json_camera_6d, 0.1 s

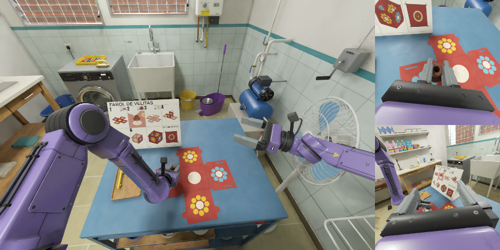R 195 14 527, -87 -27 40, 48 -60 64, 94. L -65 217 726, 22 -10 97, 96 19 -20, 25. Base. Camera 1518, 0 -74 -67
{"right": {"position": [0.195, 0.014, 0.527], "rotation": [-0.070, -0.749, -0.659, 0.482, -0.604, 0.635], "gripper": 0.094}, "left": {"position": [-0.065, 0.217, 0.726], "rotation": [0.163, -0.976, -0.142, 0.961, 0.189, -0.201], "gripper": 0.025}, "base": [0.000, 0.000, 0.000]}

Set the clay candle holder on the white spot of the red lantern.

{"right": {"position": [0.195, 0.014, 0.527], "rotation": [-0.071, -0.748, -0.659, 0.481, -0.605, 0.635], "gripper": 0.094}, "left": {"position": [0.007, 0.220, 0.729], "rotation": [0.271, -0.946, -0.178, 0.878, 0.319, -0.356], "gripper": 0.000}, "base": [0.000, 0.000, 0.000]}
